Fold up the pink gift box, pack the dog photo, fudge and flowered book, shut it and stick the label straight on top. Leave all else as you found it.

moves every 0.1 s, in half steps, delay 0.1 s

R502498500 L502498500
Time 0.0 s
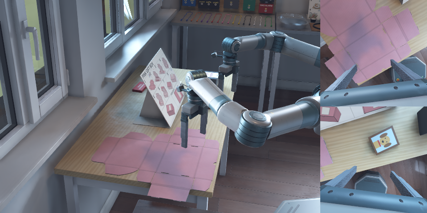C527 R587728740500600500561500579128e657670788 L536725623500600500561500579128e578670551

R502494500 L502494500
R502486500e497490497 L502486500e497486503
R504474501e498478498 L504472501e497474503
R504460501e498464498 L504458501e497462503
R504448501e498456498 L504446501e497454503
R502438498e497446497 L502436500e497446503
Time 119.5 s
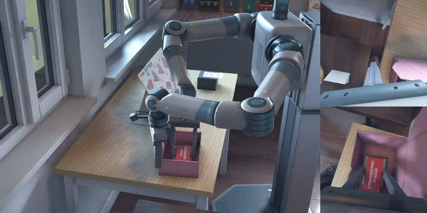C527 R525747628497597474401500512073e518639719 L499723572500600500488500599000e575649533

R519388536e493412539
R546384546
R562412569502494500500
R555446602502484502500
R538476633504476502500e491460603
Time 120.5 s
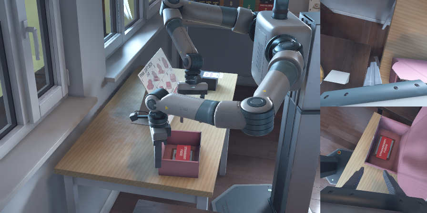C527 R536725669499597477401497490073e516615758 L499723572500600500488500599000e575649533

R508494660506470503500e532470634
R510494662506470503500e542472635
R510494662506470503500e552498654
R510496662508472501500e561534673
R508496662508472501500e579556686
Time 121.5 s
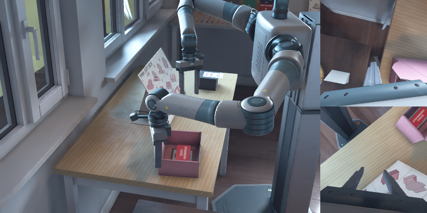C527 R538722736502599485414494450073e550623827 L499722572500600500488500599000e575649533

R508496660506472503500e652544611
R508496660506472503500e655540597
R508496662506472503500
R506494662508472503500
R506496660508472503500
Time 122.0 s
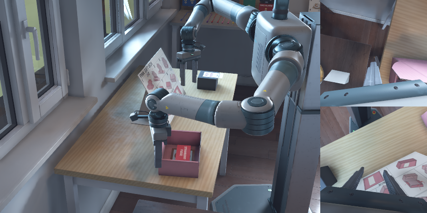C527 R539721770502599489427494432073e584631848 L499722572500600500488500599000e575649533

R506496660508472503500
R502498660508470503500
R498498661508470503500
R486506658508470503500
R469516649508472503500
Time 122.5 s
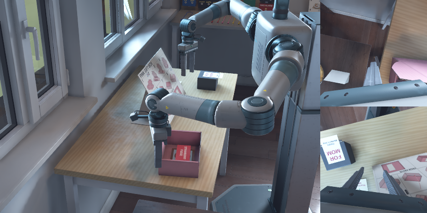C527 R539721804502600494443496418073e610638854 L499722572500600500488500599000e575649533

R446530639508472503500
R425542629508472503500
R405544609506474503500
R382538579506478503500
R392524548
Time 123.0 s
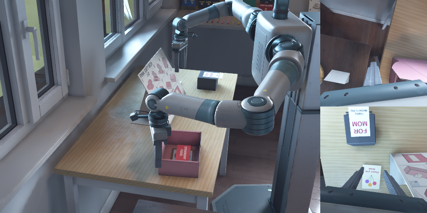C527 R526728831501600498461498408073e602637853 L499722572500600500488500599000e575649533

R430512522504492502500
R471504509
hold
hold
hold
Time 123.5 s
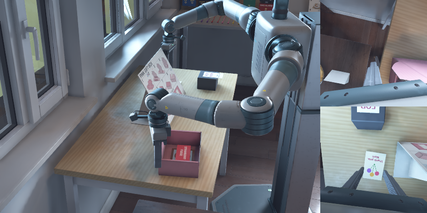C527 R514731836500600499466500406073e594637851 L499722572500600500488500599000e575649533

hold
hold
R500498498
R500498496
hold
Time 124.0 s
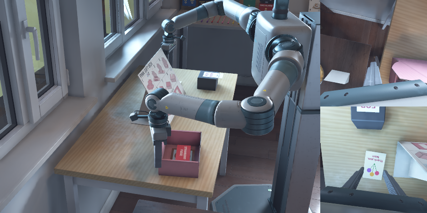C527 R514731835500600500466500406073e593637851 L499722572500600500488500599000e575649533

hold
hold
hold
E495501
E482503
E471505
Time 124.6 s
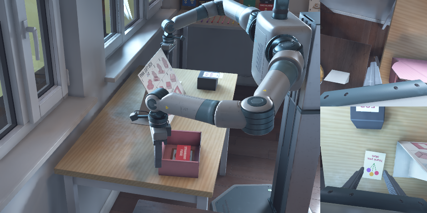C527 R514731835500600500466500406073e593637851 L499722572500600500488500599000e575649533

E473505
hold
hold
hold
hold
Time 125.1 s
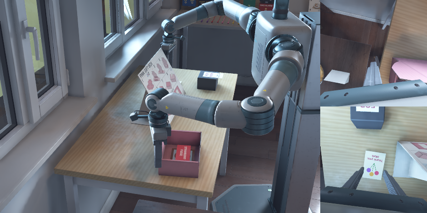C527 R514731835500600500466500406073e593637851 L499722572500600500488500599000e575649533

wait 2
R502516500500500500540e491498496
R500532500500500500540e485500495
R500546500500500500540e478504494
R498550500e476506493
R500550500e474508493
